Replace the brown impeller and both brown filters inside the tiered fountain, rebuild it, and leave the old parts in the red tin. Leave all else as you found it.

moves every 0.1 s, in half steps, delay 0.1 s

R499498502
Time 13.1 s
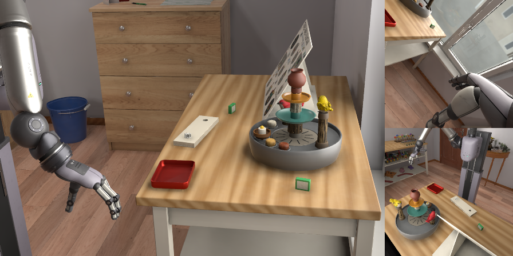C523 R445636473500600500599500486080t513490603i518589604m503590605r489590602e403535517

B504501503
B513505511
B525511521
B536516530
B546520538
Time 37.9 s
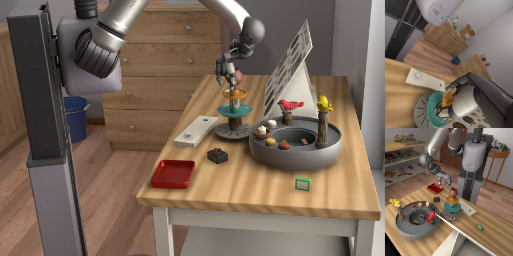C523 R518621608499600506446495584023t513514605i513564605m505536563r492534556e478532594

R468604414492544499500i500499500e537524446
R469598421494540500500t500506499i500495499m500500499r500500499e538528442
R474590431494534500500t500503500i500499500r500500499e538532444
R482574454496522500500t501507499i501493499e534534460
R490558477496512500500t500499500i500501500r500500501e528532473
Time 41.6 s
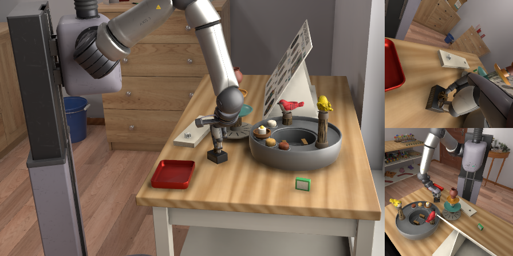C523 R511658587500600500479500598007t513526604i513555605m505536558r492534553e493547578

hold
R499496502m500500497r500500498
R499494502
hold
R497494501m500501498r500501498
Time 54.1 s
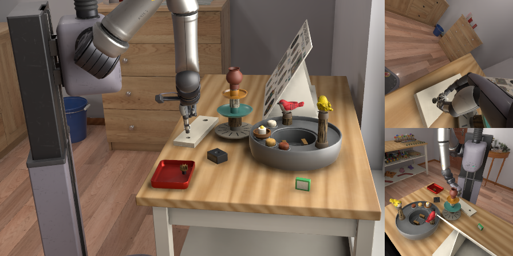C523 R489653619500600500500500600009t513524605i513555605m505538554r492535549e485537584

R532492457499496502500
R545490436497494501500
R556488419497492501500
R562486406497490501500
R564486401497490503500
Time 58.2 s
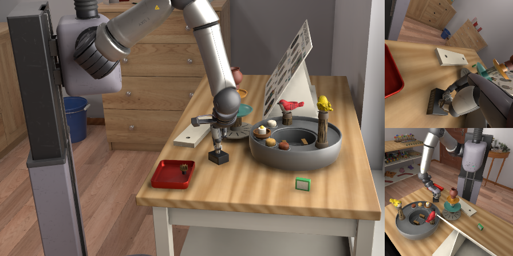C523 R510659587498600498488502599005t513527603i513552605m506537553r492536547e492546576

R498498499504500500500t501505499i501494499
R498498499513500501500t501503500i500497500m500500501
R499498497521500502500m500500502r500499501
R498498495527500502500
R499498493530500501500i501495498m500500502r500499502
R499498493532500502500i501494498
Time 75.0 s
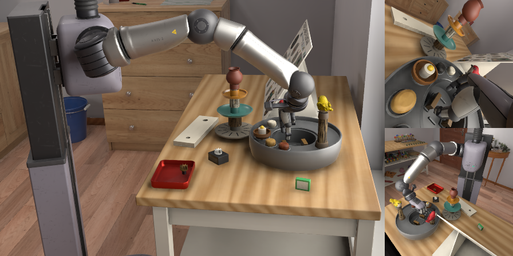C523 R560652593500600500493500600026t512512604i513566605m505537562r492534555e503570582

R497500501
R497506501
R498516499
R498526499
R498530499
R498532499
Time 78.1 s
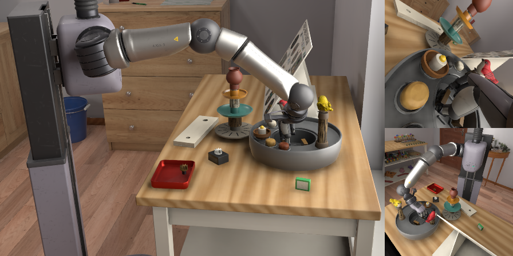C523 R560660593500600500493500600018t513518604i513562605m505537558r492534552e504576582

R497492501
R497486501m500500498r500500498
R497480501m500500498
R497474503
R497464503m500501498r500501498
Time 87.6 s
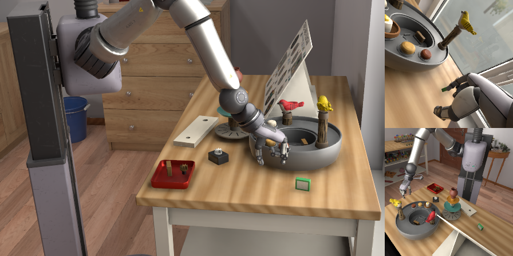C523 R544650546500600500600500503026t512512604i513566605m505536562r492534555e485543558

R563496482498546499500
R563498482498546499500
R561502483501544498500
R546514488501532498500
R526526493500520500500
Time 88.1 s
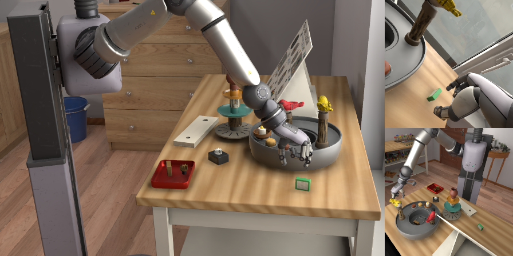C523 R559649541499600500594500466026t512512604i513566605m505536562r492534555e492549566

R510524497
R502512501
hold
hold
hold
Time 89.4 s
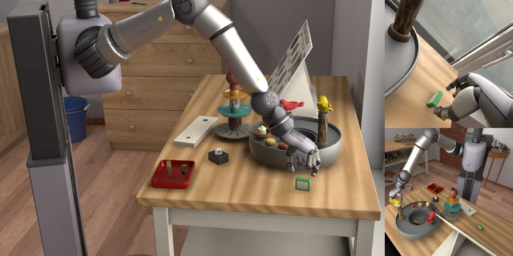C523 R562655540499600500591501458026t512512604i513566605m505536562r492534555e496554569

R500532500
R500528500
R497520501
R499508502
hold
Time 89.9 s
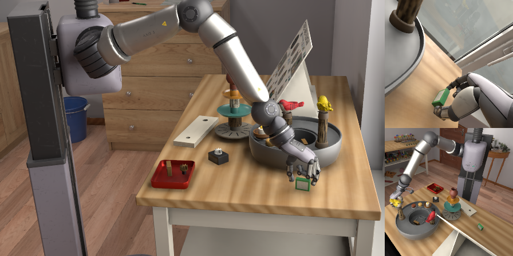C523 R562661540499600500591501458026t512512604i513566605m505536562r492534555e499559570

hold
R497498501
hold
Rt500505500i500495500
hold
Rt500505500i500495500
Rt500504500i500495500
Rt500502500i500497500
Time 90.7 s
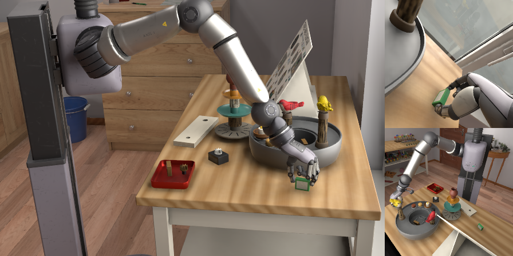C523 R563661540499600500591501458020t512516605i513562606m505536562r492534555e499560570

Rt501507499i501492499m500500498r500500499
Rt501512497i501488497m500500497r500500497
Rt501513497i501488497
Rt501514497i501486497m500500497
Rm500500497r500500498
Rr500500498
Rm500500497r500500498
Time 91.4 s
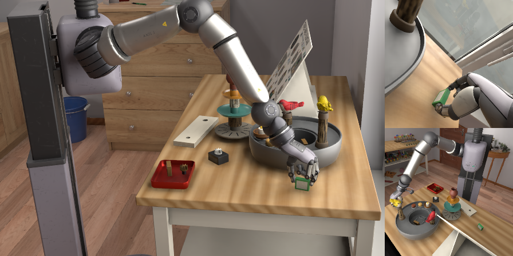C523 R563661540499600500591501458019t513517604i512561605m505537558r492534552e499560570

R499494502
R499488502m500500498r500500498
R499480502m500500498
R497472501
R497468501m500501498r500501498
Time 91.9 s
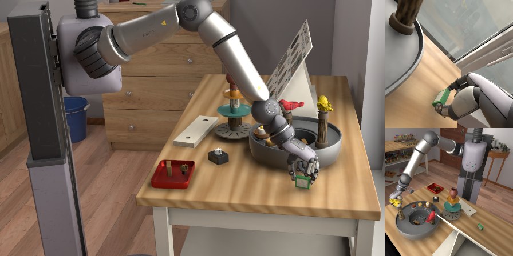C523 R563660540499600500591501458019t513517604i512561605m505537555r492534549e498559570

R497466501
R497472501
hold
Rt500514498r499501500
hold
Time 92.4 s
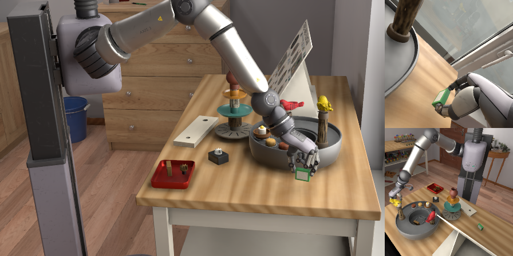C523 R563654540499600500591501458019t513517604i512561605m505538553r492535547e496554568

hold
R497484512499488497500
R497470523499476497500
R495458535498464499500
R494450541498458499500
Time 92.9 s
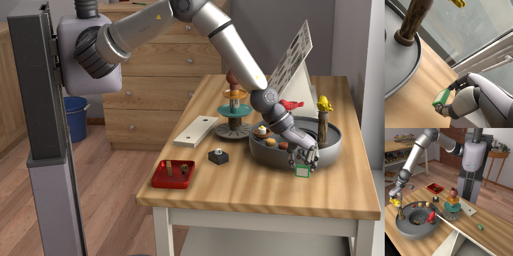C523 R563652542500600500594500465019t512517605i512561605m505538553r491536547e495553567

R494446543498454499500
R495446543498452499500
R495450545498452499500
R495454543496452499500
R495458543496452499500
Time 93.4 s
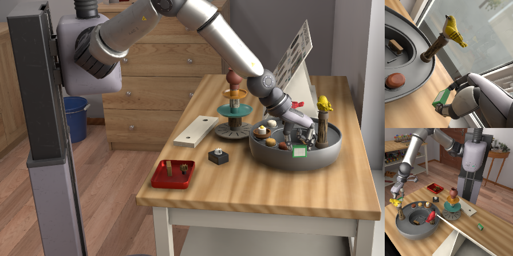C523 R562641550501600498600499498019t512517605i512561605m505538553r491536547e486546554

R495464545498452499500e454542400
R495472545498452499500e459554408
R495478543499452497500e469562423
R496482542499452497500e478560442
R495486543499450497500
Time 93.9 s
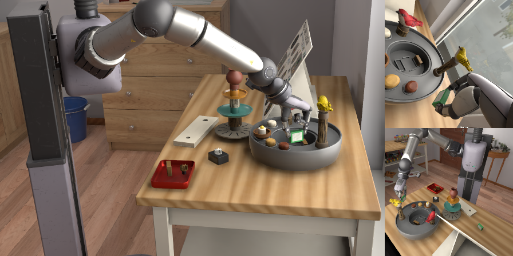C523 R561636558502600497596499529019t512517605i512561605m505538553r491536547e477553536

R494490543499450497500
R494494543499450497500
R494498543499450497500
R495502545499450497500
R495504545499450497500
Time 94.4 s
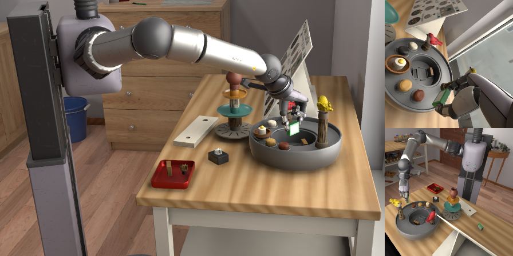C523 R560634567505600497580498560019t512517605i512561605m505538553r491536547e476564529

R495508545499452497500
R495510543499452497500
R495514543499452497500
R495518545501450498500
R495522545501450496500
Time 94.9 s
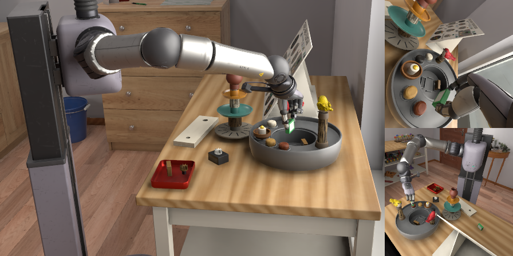C523 R560636576507600498554498584019t512517605i512561605m505538553r491536547e480570531

R495528543501452496500
R495532543501452496500
R494536543499452497500
R493538545499452497500
R494540543501452498500
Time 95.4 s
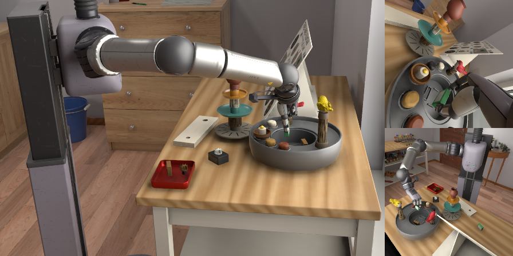C523 R559642585509600502521496598019t512517605i512561605m505538553r491536547e487576536

R494544541501454496500
R496546531501466498500
R497544518501480498500
R499532508
hold
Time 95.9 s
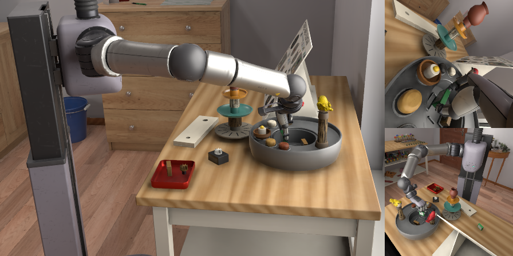C523 R559652592510599505492496600019t512517605i512561605m505538553r491536547e494583544

hold
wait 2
R499504502498500499500
R501510503497502501500
R500514504
R502516505497502501500
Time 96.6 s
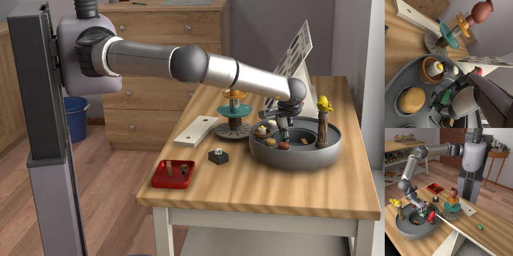C523 R559654593510599504492496600019t512517605i512561605m505538553r491536547e495584545

R501514503497502501500
R501512503
R498508499
R496504499
R495500496
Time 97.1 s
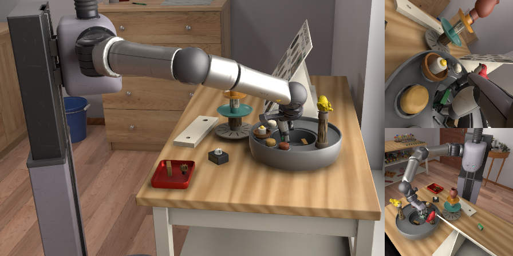C523 R559658593509600503493498600019t512517605i512561605m505538553r491536547e496586547

R494500498499500502500
R498500499496500509500
R503502503494500515500
R505504504493500517500
R504504506493500512500
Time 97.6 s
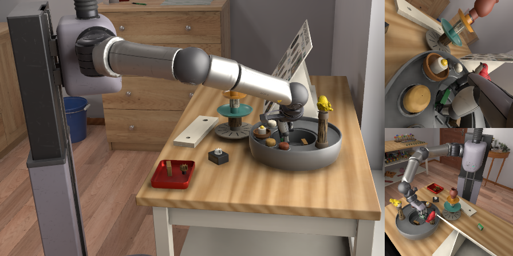C523 R559658592506600502493498600019t512518605i512561605m505538553r491536547e496586548

hold
R499502504499500504500
hold
R499500502
hold
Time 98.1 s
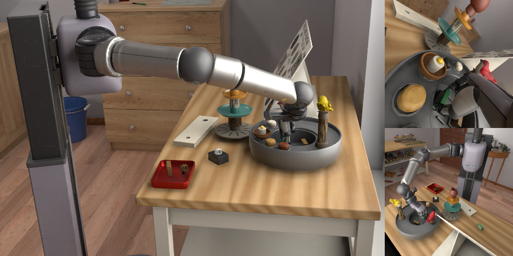C523 R560659593499600499493501600019t512518605i512561605m505538553r491536547e498587553

hold
hold
R497502501t501519495i503481495
R499504502t501520494i503480494
R499508502i503479494
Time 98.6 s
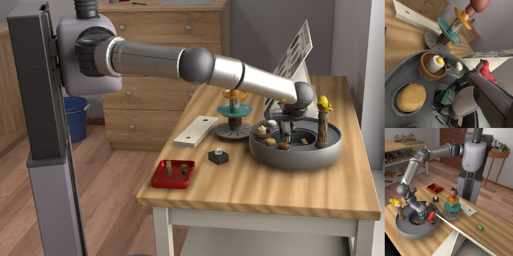C523 R560659593499600499493501600019t511518605i512561605m505538553r491536547e499587553

R499510502
R497512501
R497510501
R499510502
hold
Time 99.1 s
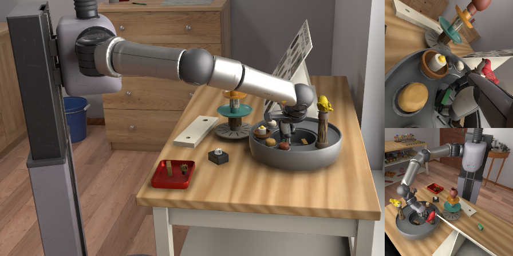C523 R560660593499600499494501600019t511518604i512560605m505538553r491536547e499588553

R499508502
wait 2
R500504500t501511498i501490498
R499500502t500501500i500500501
Rt500498500i500501500
R499498502t500497500i500502500
R499488502t500496500i500503499
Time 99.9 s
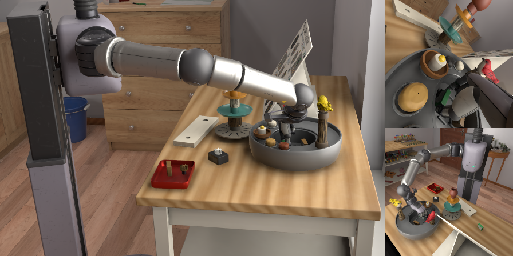C523 R560660593499600499493501600021t511516604i512562606m505538553r491536547e499588553

R499476502t500496500i500504500
R502460501500500494500t500498500m500500501r500499501
R508450501501500487500t501499500m500499505r500499504
R518450503501500477500m500500505
R528460505503500467500t502500500m500500505r501499505
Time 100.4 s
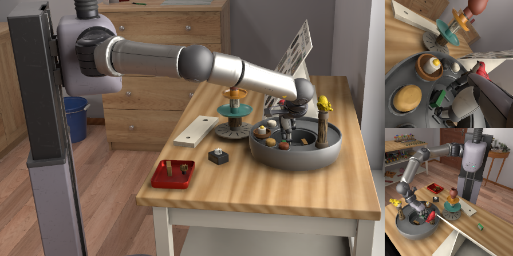C523 R561655593502600499493501600027t511512604i512566606m505537554r491535548e498585551

R535470503504500458500m500500505r501499504
R539476505503498454500r500499504e482496469
R540482503503498454500m500500503e482508469
R537488504503498456500e484512474
R529506503503500467500m500500501r500500501e491514485
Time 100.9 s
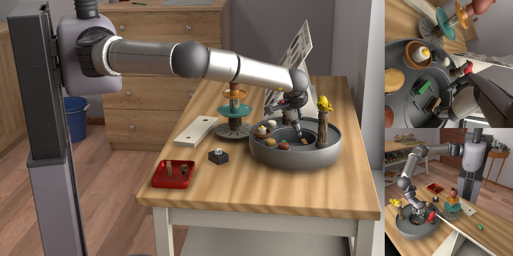C523 R569649594529596501493501600027t513512604i512566606m505537561r491534555e495582546

R516520502502500479500
R506522502502500490500
hold
hold
hold
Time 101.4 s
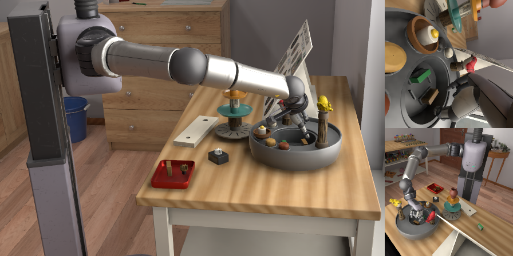C523 R573651594544590503493500600027t513512604i512566606m505537562r491534556e494585544

hold
R499508502
R499520502
R499530502
R502534501
R502534501
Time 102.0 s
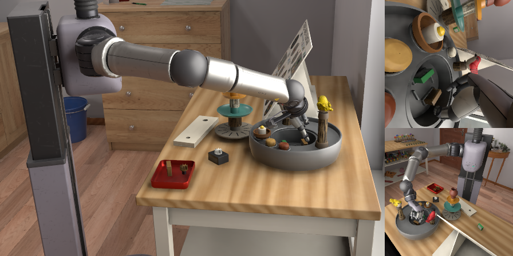C523 R573654594544590503493500600027t513512604i512566606m505537562r491534556e494587545

R500530500
R499520502
hold
R497502501
hold
